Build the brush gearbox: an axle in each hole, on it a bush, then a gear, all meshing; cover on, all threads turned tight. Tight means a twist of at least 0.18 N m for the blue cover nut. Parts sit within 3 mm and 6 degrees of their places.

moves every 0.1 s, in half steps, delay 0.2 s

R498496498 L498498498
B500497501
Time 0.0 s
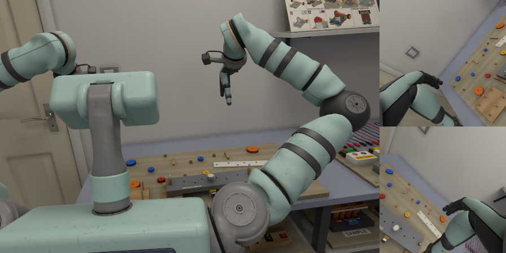C520 R522544433500600500499500600080t513490603i518589604m503590605e575540375 L424546423500600500501500400081t513510603i518411604m503410605e356530384

B501489502
B503478504
B504468506
B505458508
R511500498 B505450510
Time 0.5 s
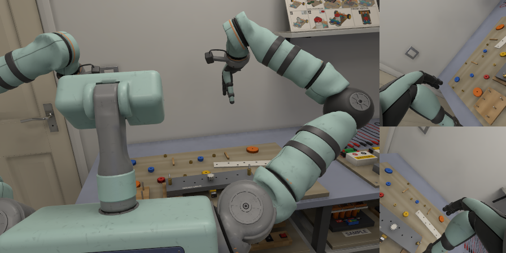C520 R525543434501600500498500600080t513490603i518589604m503590605e579540377 L428546423501600500502500400081t513510603i518411604m503410605e361530384

B506444512
L501496496 B507439512
B508436512
B508434513
B507435513
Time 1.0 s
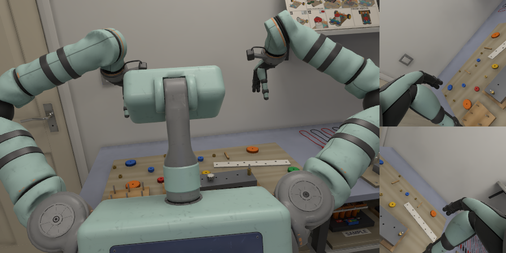C520 R552544441500600500494500600080t513490603i518589604m503590605e605540385 L455546426500600500506500400081t513510603i518411604m503410605e386530383

B507438512
B507442511
B506448511
B505456509
B504465507
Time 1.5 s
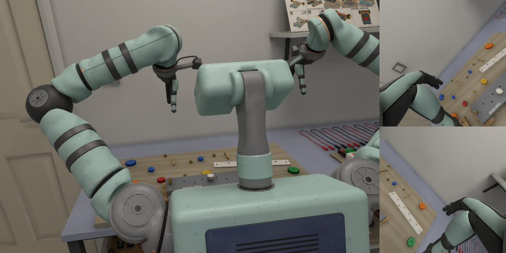C520 R581544450500600500489500599080t513490603i518589604m503590605e636540397 L485546431500600500511500401081t513510603i518411604m503410605e418530385

B503475505
B501486503
hold
hold
hold
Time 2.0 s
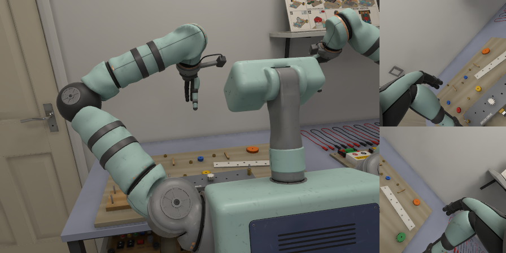C520 R593544454500600500487500599080t513490603i518589604m503590605e651540403 L497546433500600500513500401081t513510603i518411604m503410605e433530385

hold
hold
hold
hold
hold
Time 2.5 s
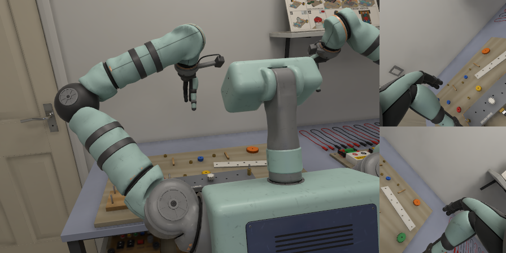C520 R592544454500600500487500599080t513490603i518589604m503590605e651540403 L496546433500600500513500401081t513510603i518411604m503410605e433530386

hold
Lm500503500
Li498500500m500520498
Li496500500m500543484
Li496500500m501547463
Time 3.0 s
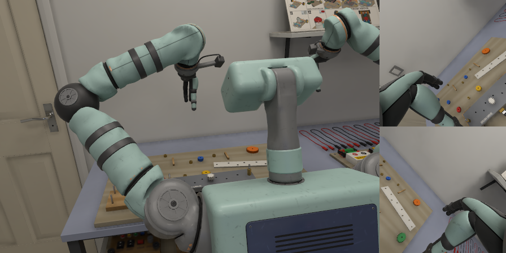C520 R592544454500600500487500599080t513490603i518589604m503590605e651540403 L496546433500600500513500401081t513510603i518411604m503413605e433530386

Li497500500m502530463
Lm501511476
hold
Lm500501495
L498498498t500499500i500501500
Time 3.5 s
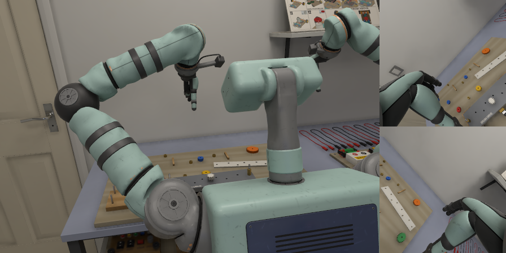C520 R592544454500600500487500599080t513490603i518589604m503590605e651540403 L496546433500600500513500401061t513510603i513411604m505463566e433530386

L492508500t500493501i500507501
L481524502t500490499i500511496
L464546505502500500500t500488494i500515489
L449564510504500501500t500487487i500513487
L442574512t500490488i500510491
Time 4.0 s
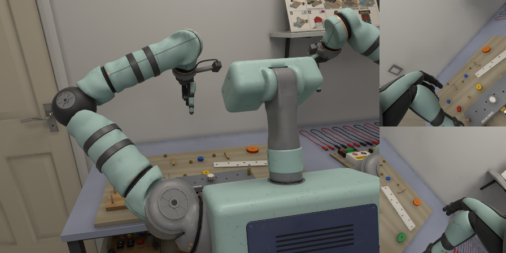C520 R592544454500600500487500599080t513490603i518589604m503590605e651540403 L493550433500600500513500401047t513502604i513422603m505463562e431532385

L440578512502500500500t500489492i500510496
L440578512504500501500t500490497i501509499
L442576512504500501500t501490499i502512500
L442576512504500501500t501490499i500505500
L442578512i500505500
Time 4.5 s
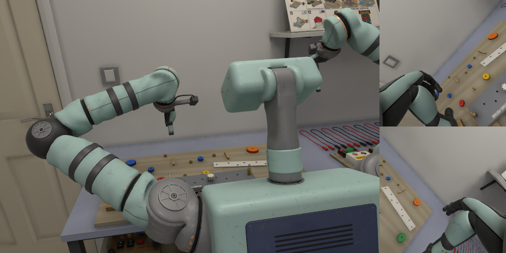C520 R592544454500600500487500599080t513490603i518589604m503590605e651540403 L477572437499600503512503401021t513485591i514439592m505463562e418546378

L442578512502502500500t501495500i500504500
L442576512504500499500t500499500i500502499
L442576512504500499500t500499499i501508497m500500499
L445578511504500501500t500501500i500501500m501500500
L447578511504500501500t500499500i500501500
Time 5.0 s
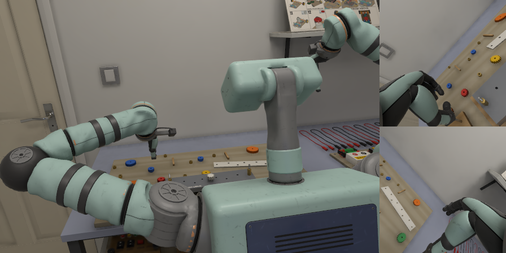C520 R592544454500600500487500599080t513490603i518589604m503590605e651540403 L461594441500600506512506401009t514476591i515446591m505464562e410557364

L448576512504500501500t501491497i501507497m500500499
L461564508t500498500i500499500m500500501
L479546504
L492522500i499495502
hold
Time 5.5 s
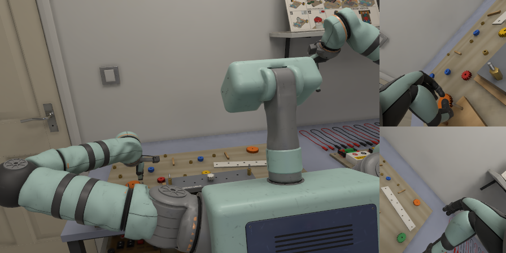C520 R591544454500600500487500599080t513490603i518589604m503590605e651540403 L448615444499600508512508401002t515472589i515451590m505464562e408560357

L502498498
hold
hold
L502508498
L504520501t500498500i500501500
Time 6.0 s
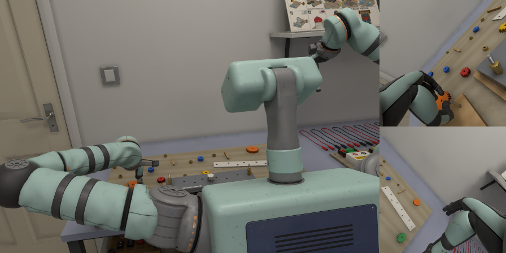C520 R592544454500600500487500599080t513490603i518589604m503590605e651540403 L448617444499600509512509401006t514474590i515447591m506464563e408561357

L504528501t500494500i500505500
L502530498t500495500
L500518498i500505500
L500506498t500498500i500505500
Lt500503500i500505500
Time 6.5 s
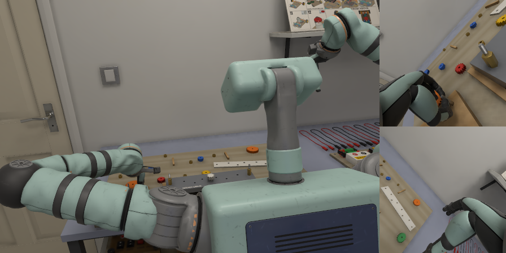C520 R592544454500600500487500599080t513490603i518589604m503590605e651540403 L448624445499600509512509401000t514470590i515451592m506464563e408562359

Lt500502500i500501500
Lt501499498i501501498m500500499
Lt501495498i501502498m500500497
Lt501496498
L500494498t500497499i500503499m500500497
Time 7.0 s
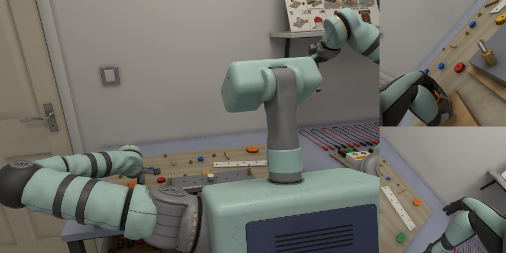C520 R592544454500600500487500599080t513490603i518589604m503590605e651540403 L448624445499600509512509401000t515470590i516454591m506464562e408563360

L500482498m500500497
L500466498
L509442498m500500497
L519420498
L542420497
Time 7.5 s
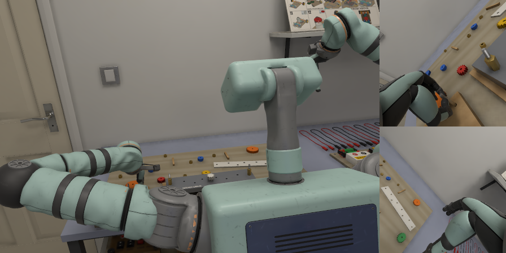C520 R591544454500600500487500599080t513490603i518589604m503590605e651540403 L448620445499600509512509401000t514469590i516455591m506464558e408562359

L564432497t501497499m500499498
L580448498e511494566
L590462499e518490579
L595478497
L595494497
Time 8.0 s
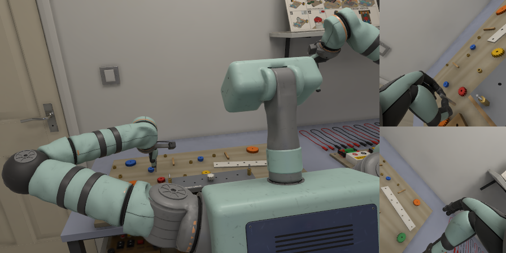C520 R591544454500600500487500599080t513490603i518589604m503590605e651540403 L464602445499600509512509401000t515469590i516455591m506463555e410559366

L580522498
L560554496
L533558497
L511544498
L501522496
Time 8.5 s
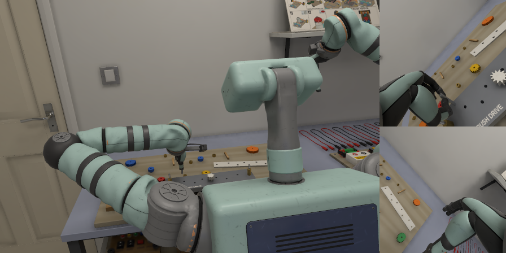C520 R592544454500600500487500599080t513490603i518589604m503590605e651540403 L485609445499600508512509401000t515469590i516455591m506463554e417560389

L499506496
hold
hold
hold
hold
L500496498
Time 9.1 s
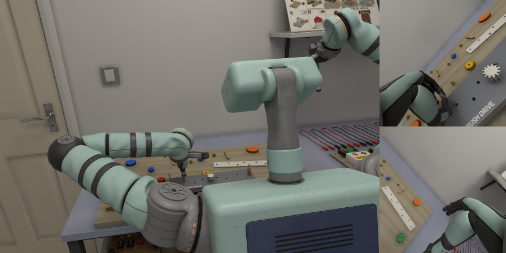C520 R592544454500600500487500599080t513490603i518589604m503590605e651540403 L485613445499600509512509401000t515469590i516455591m506463554e418563392

L501494496
hold
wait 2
L498502502
L497506504
L500508502
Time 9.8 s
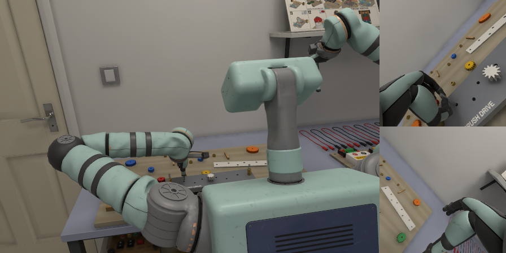C520 R592544454500600500487500599080t513490603i518589604m503590605e651540403 L485613445499600509512509401000t515469590i516455591m506463554e418563392

L500508500
L500504498
hold
hold
L496502497502500492500
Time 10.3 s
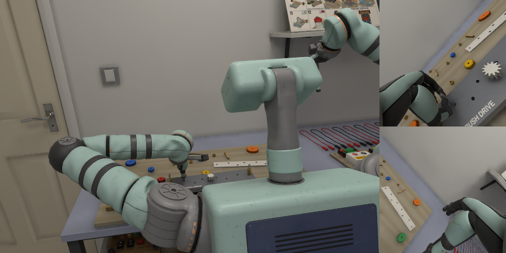C520 R592544454500600500487500599080t513490603i518589604m503590605e651540403 L485615446499600508512509401000t515469590i516455591m506463554e418564392

L495508497501500486500t500498499
L496510497498500489500t500499500i500501500
L498510498t500501500i500499500
L500506498t500502500
Lt500502500i500498500
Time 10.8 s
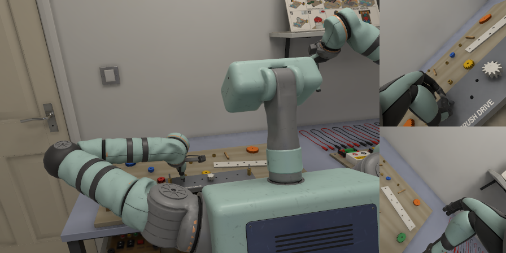C520 R592544454500600500487500599080t513490603i518589604m503590605e651540403 L484617445506599509512508401000t515469590i516455591m506463554e416566390

Lt500503500i499497500
L498494498t500504500i499496500
L496476497500502500500t500502500i499495500m500501504
L491458494502504500500m500500505
L461450482502510502500m500500505
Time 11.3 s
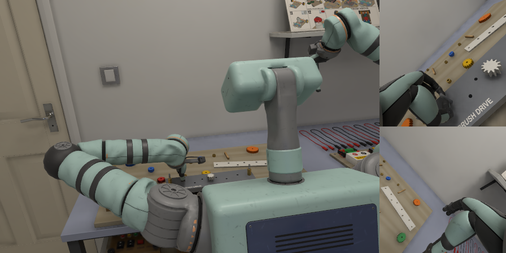C520 R592544454500600500487500599080t513490603i518589604m503590605e651540403 L484618445506599508512507401004t515473590i515451591m506463554e416566389

L425456468501516504500m500500504
L404472459501518504500
L399492456501520506500
L398512458501522506500m499500501
L408524462501520506500
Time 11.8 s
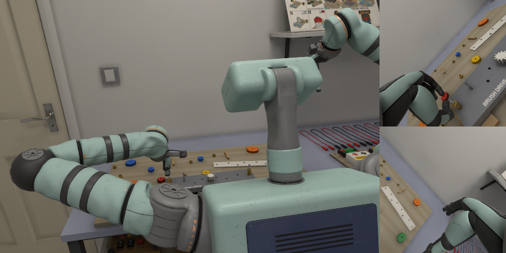C520 R592544454500600500487500599080t513490603i518589604m503590605e651540403 L470608440505599509501509400006t515474590i515448591m506463561e409560366

L436532472501514504500
L466536485499508504500m500500501
L487522495
hold
hold
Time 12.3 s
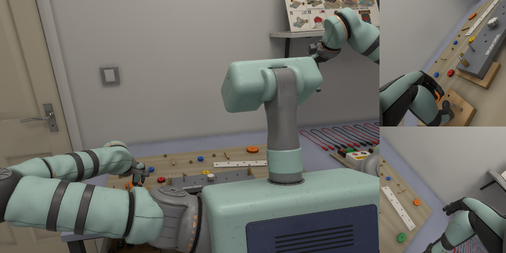C520 R592544454500600500487500599080t513490603i518589604m503590605e651540403 L450616431502600509486509401006t515474590i515448591m505463562e411556341

L503496496
hold
L500498498
L500506498
L502520498
